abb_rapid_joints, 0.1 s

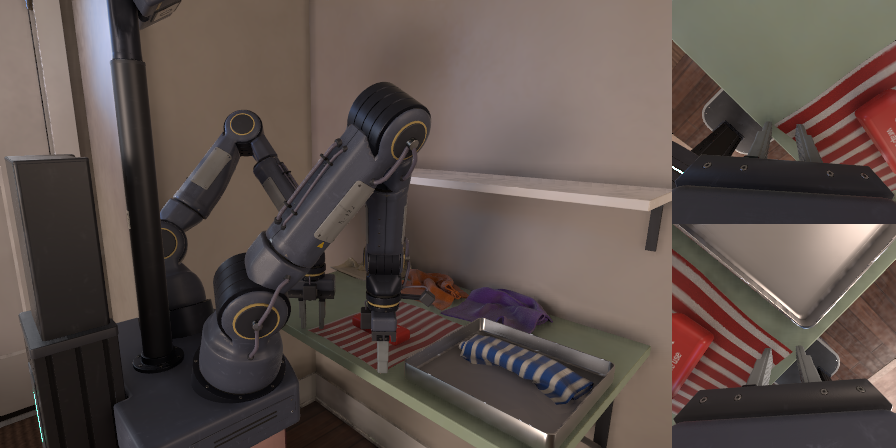R joints 21 27 20 129 -54 36 -91, 341 -229 21, 0 0 -100, -71 -71 0, 33. L joints -19 46 18 117 -48 41 -59, 341 5 21, 0 0 -100, 70 -71 0, 33. Torso joints 460. Base. Camera -248 -771 489, 64 74 -22, 76 -65 -1
T_ROB_R: MoveAbsJ [21.1,26.9,19.5,129.2,-54.0,36.5,-91.3], vmax, fine, tool0;
T_ROB_R: g_MoveTo 33.3;
T_ROB_L: MoveAbsJ [-19.4,45.9,17.8,117.0,-48.0,41.2,-59.1], vmax, fine, tool0;
T_ROB_L: g_MoveTo 33.2;
Set_torso [459.9];
Set_base [0.0,0.0,0.0];

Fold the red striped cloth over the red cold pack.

T_ROB_R: MoveAbsJ [20.8,27.8,18.7,129.3,-55.3,35.6,-90.2], vmax, fine, tool0;
T_ROB_L: MoveAbsJ [-19.5,46.6,17.2,117.1,-48.7,40.4,-58.6], vmax, fine, tool0;
Set_base [0.1,-0.2,0.0];
